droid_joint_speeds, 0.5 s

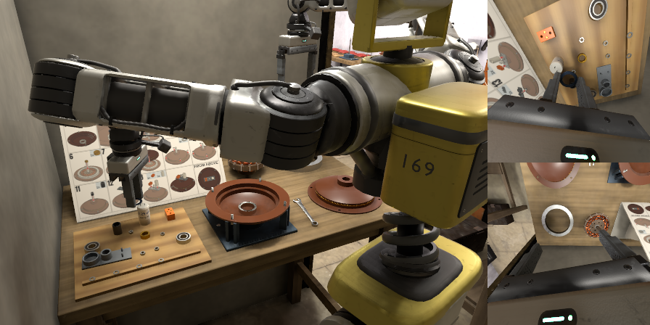R joints 127 39 -122 81 -62 88 -146, 501 -249 312, 1 0 -100, 0 100 0, 110. L joints 103 48 -124 89 -80 66 -99, 484 293 99, 0 0 -100, -70 71 0, 32. Torso joints 430. Base. Camera -274 535 542, 72 -54 -42, -61 -80 -1

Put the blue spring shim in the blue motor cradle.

[0.00, 0.00, 0.00, 0.00, 0.00, 0.00, 0.00, 0.00, 0.07, -0.25, 0.02, 0.56, -0.15, -0.06, 0.81, 0.73, 0.001, 0.000, 0.000, 0.000]
